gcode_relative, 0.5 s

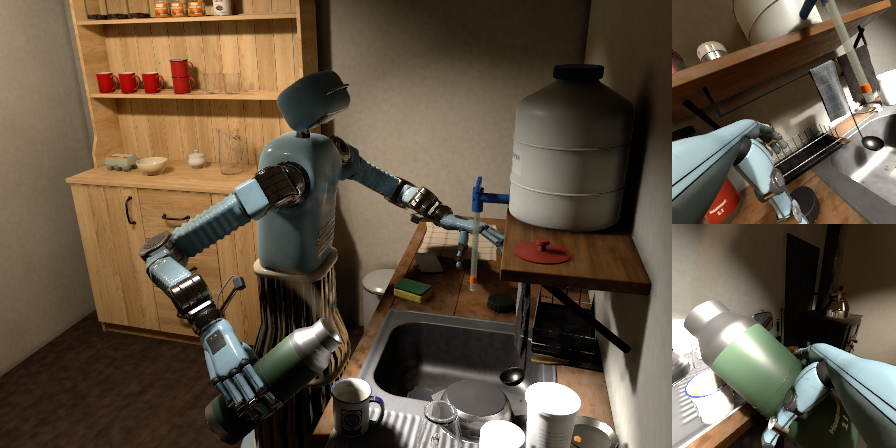R 190 -623 116, 45 38 -81, 56 -82 -7, 91, tips 16 33 129, 24 141 127, 6 141 127, -12 142 122, -27 149 107. L 543 18 136, 20 -28 -94, -94 23 -27, 108, tips 16 -23 126, 25 -155 127, 6 -155 127, -11 -156 122, -28 -156 103. Camera 615 -1447 795, -30 89 -35, 95 30 -3

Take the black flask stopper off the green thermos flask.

T1 G91 G1 X7.2 Y0.2 Z-15.3 A-3.7 B5.3 C-2.3 S76.0
T2 G91 G1 X12.8 Y15.4 Z-37.6 A10.0 B-5.3 C-0.1 S108.0
